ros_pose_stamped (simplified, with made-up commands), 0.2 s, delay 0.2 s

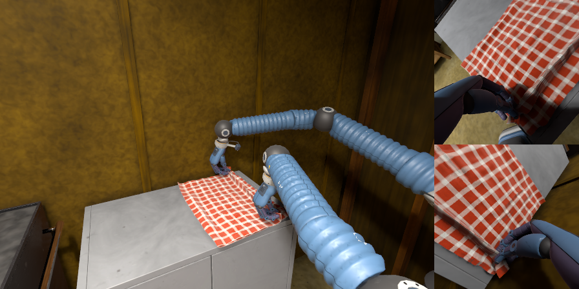R 729 -723 938, -43 -34 -84, 82 25 -52, 0, tips 14 32 144, 23 47 143, 6 47 144, -11 42 138. L 576 -377 935, -48 -21 -85, -83 -22 52, 0, tips 15 -33 144, 24 -47 143, 5 -46 143, -11 -42 137. Camera 796 334 1455, -2 -94 -33, -100 2 -1
right_pose: {position: {x: 0.7286, y: -0.7226, z: 0.9381}, orientation: {x: -0.549, y: -0.785, z: 0.275, w: 0.080}}
right_gripper: {position: 0.0000}
right_thumb: {thumb_x: 0.0144, thumb_y: 0.0324, thumb_z: 0.1444}
right_index: {index_x: 0.0233, index_y: 0.0470, index_z: 0.1433}
right_middle: {middle_x: 0.0056, middle_y: 0.0472, middle_z: 0.1438}
right_ring: {ring_x: -0.0107, ring_y: 0.0421, ring_z: 0.1377}
left_pose: {position: {x: 0.5764, y: -0.3774, z: 0.9355}, orientation: {x: 0.768, y: -0.580, z: -0.134, w: 0.236}}
left_gripper: {position: 0.0000}
left_thumb: {thumb_x: 0.0147, thumb_y: -0.0330, thumb_z: 0.1440}
left_index: {index_x: 0.0237, index_y: -0.0468, index_z: 0.1428}
left_middle: {middle_x: 0.0055, middle_y: -0.0463, middle_z: 0.1433}
left_ring: {ring_x: -0.0107, ring_y: -0.0419, ring_z: 0.1374}

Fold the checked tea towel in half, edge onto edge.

right_pose: {position: {x: 0.7294, y: -0.7220, z: 0.9387}, orientation: {x: -0.534, y: -0.772, z: 0.326, w: 0.110}}
right_thumb: {thumb_x: 0.0158, thumb_y: 0.0480, thumb_z: 0.1431}
right_index: {index_x: 0.0210, index_y: 0.0382, index_z: 0.1392}
right_middle: {middle_x: 0.0053, middle_y: 0.0399, middle_z: 0.1399}
right_ring: {ring_x: -0.0107, ring_y: 0.0420, ring_z: 0.1377}
left_pose: {position: {x: 0.5751, y: -0.3782, z: 0.9365}, orientation: {x: 0.754, y: -0.570, z: -0.160, w: 0.286}}
left_thumb: {thumb_x: 0.0158, thumb_y: -0.0479, thumb_z: 0.1428}
left_index: {index_x: 0.0214, index_y: -0.0386, index_z: 0.1391}
left_middle: {middle_x: 0.0053, middle_y: -0.0402, middle_z: 0.1403}
